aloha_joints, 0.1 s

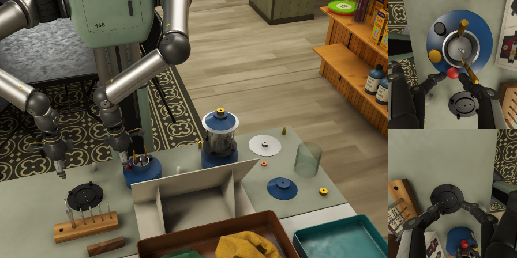R joints 88 52 -124 114 -57 -15 -28, 405 -282 133, 0 0 -100, -100 7 0, 30, tips 0 -25 145, 23 103 129, 0 23 147, -23 103 129. L joints 80 -8 -120 86 -67 -6 1, 385 -53 101, -1 11 -99, 100 -9 -2, 24, tips 0 22 145, 23 -99 132, 0 -20 147, -23 -102 129. Torso joints 904. Base. Camera 1524 -75 1146, -75 19 -63, 26 96 -2
[1.403, -0.143, -2.100, 1.504, -1.163, -0.113, 0.011, 0.19, 0.000, 0.022, 0.145, 0.023, -0.099, 0.132, 0.000, -0.020, 0.147, -0.023, -0.102, 0.129, 1.539, 0.914, -2.168, 1.998, -1.000, -0.264, -0.492, 0.24, 0.000, -0.025, 0.145, 0.023, 0.103, 0.129, 0.000, 0.023, 0.147, -0.023, 0.103, 0.129, 0.904, 0.000, 0.000, 0.000]

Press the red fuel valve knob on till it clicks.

[1.404, -0.088, -2.093, 1.565, -1.109, -0.161, 0.003, 0.11, 0.000, 0.016, 0.145, 0.023, -0.102, 0.129, 0.000, -0.015, 0.147, -0.023, -0.103, 0.129, 1.539, 0.914, -2.168, 1.998, -0.999, -0.264, -0.493, 0.24, 0.000, -0.025, 0.144, 0.023, 0.102, 0.130, 0.000, 0.023, 0.147, -0.023, 0.102, 0.130, 0.904, 0.000, 0.000, 0.000]
